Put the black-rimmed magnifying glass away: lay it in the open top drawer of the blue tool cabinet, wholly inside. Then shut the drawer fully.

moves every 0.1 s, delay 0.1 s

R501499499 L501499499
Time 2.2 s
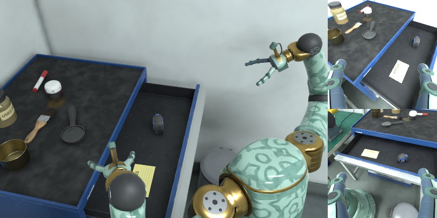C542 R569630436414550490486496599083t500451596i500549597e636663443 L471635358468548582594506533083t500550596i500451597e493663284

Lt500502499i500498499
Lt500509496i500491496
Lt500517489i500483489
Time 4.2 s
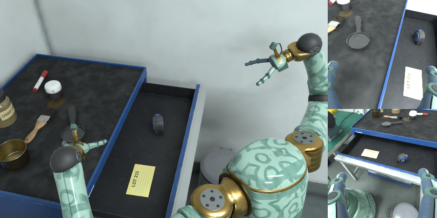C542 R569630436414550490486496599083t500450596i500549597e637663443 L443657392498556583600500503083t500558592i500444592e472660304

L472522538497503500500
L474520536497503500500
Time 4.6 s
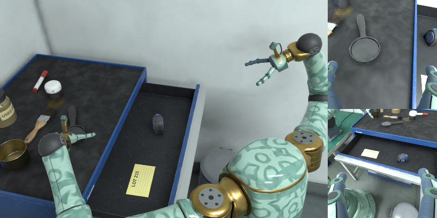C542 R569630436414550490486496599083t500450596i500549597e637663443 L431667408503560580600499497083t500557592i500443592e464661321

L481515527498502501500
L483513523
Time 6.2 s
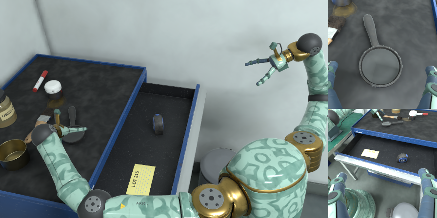C542 R569630436414550490486496599083t500450596i500549597e637663443 L422675422505562578600500494083t500557592i500443592e461662342

L502523512499500500500
L501521509
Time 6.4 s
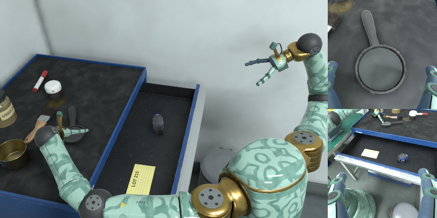C542 R569630436414550490486496599083t500450596i500549597e636663443 L422681425505563578600500494083t500557592i500443592e461664344

L501518506
L501514504
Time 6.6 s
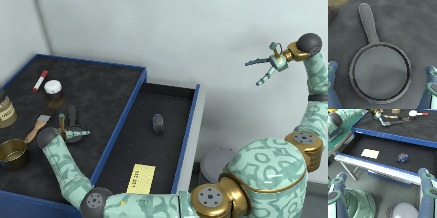C542 R569630436414550490486496599083t500450596i500549597e636663443 L422685426505563578600500494083t500557592i500443592e461665345

L501507502
L501502500
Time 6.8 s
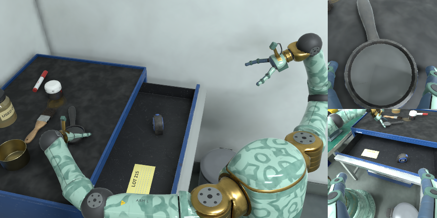C542 R569630436414550490486496599083t500450596i500549597e637663443 L422687427505563578600500494083t500557592i500443592e461667346

hold
hold
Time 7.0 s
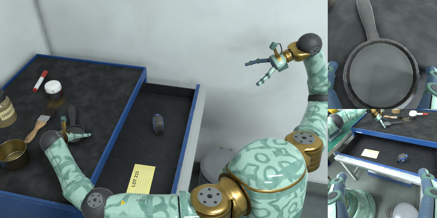C542 R569630436414550490486496599083t500450596i500549597e637663443 L422688427505563578600500494083t500557592i500443592e461667346

Lt500492504i500503502
hold
Li500503502
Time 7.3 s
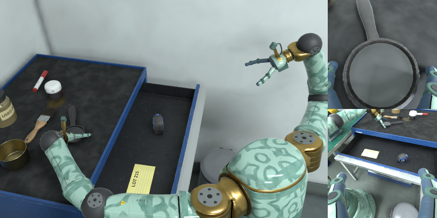C542 R569630436414550490486496599083t500450596i500549597e637663443 L422688427505563578600500494083t500556593i500444592e461667346

Li500504502
Li500504503
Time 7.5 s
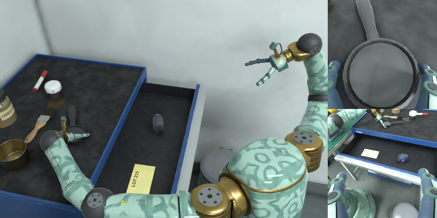C542 R569630436414550490486496599083t500450596i500549597e637663443 L422688427505563578600500494083t500550596i500446594e461667346

Lt500498500
Lt500498500i500504502
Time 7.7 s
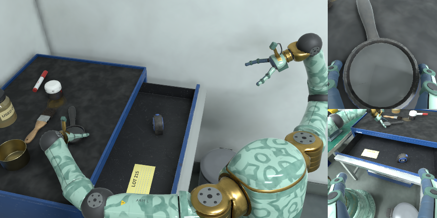C542 R569630436414550490486496599083t500450596i500549597e637663443 L422688427505563578600500494083t500549596i500448595e461667346

Lt500497500i500506501
Lt500495500i500507500
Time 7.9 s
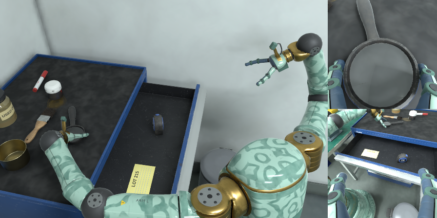C542 R569630436414550490486496599083t500450596i500549597e637663443 L422688427505563578600500494083t500547596i500453596e461667346

Lt500495500i500499500
Lt500492503i500511504
Lt500477503i500536502
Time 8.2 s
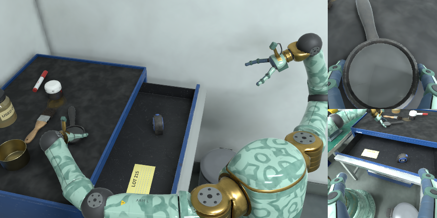C542 R569630436414550490486496599083t500450596i500549597e637663443 L422688427505563578600500494083t500545596i500451596e461667346

Lt500464500i500559492
Lt500459497i500560487
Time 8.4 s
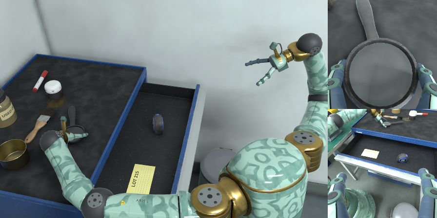C542 R569630436414550490486496599083t500450596i500549597e637663443 L422688427505563578600500494078t500545597i500456598e461667346

L502498499t500457495i500556486
L506491499t500457494
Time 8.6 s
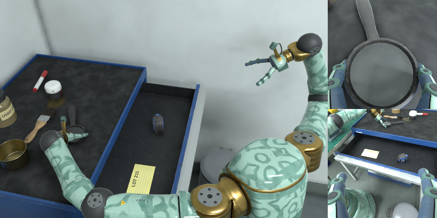C542 R569630436414550490486496599083t500450596i500549597e637663443 L422687427505563578600500494077t500545597i500457597e461667346

L512483499t500458495
L523480500501501500500
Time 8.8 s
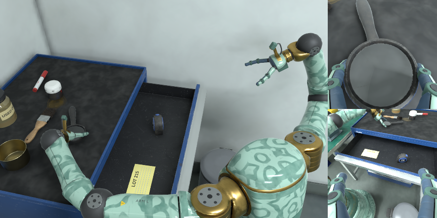C542 R569630436414550490486496599083t500450596i500549597e637663443 L424684427505563577600500494077t500545597i500457597e461666344

L532481500501503500500
L541485500500504500500e500492484
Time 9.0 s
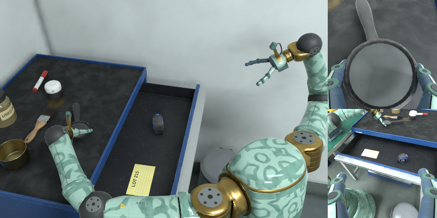C542 R569630436414550490486496599083t500450596i500549597e637663443 L429681428506563578600500493077t500544597i500456597e461665343

L547490501500504501500
L551495501500504500500
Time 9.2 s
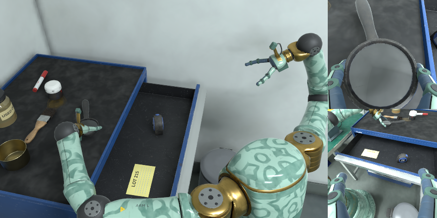C542 R569630436414550490486496599083t500450596i500549597e637663443 L438679428508563577599500490077t500544597i500456597e461664339

L552498501500504500500
L550500500500505500500
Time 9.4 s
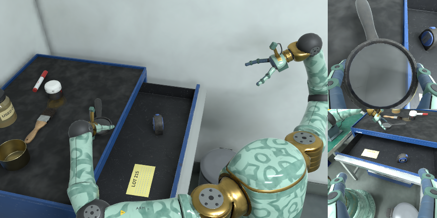C542 R569630436414550490486496599083t500450596i500549597e637663443 L449678428510563577599500487077t500544597i500456597e461663336

L549502500501505500500
L545503500501504500500
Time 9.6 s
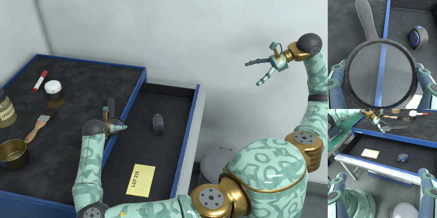C542 R569630436414550490486496599083t500450596i500549597e636663443 L460678429513563577599500483077t500544597i500456597e461663334

L541503501500503500500
L537504501500503500500
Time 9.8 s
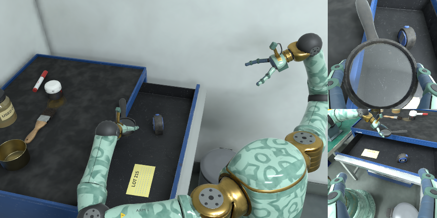C542 R569630436414550490486496599083t500450596i500549597e636663443 L469679429515562577598501481077t500544597i500456597e461663333

L531504500
L519503499500502500500
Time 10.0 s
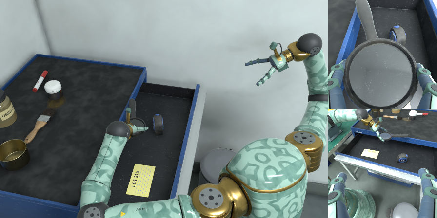C542 R569630436414550490486496599083t500450596i500549597e636663443 L477680429516562576598501479077t500544597i500456597e461663334

L507501499500501500500
hold
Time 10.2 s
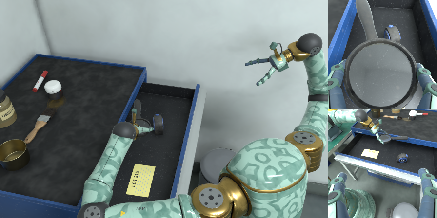C542 R569630436414550490486496599083t500450596i500549597e636663443 L480681429517563576598500478077t500544597i500456597e461664335

hold
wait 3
L499499500
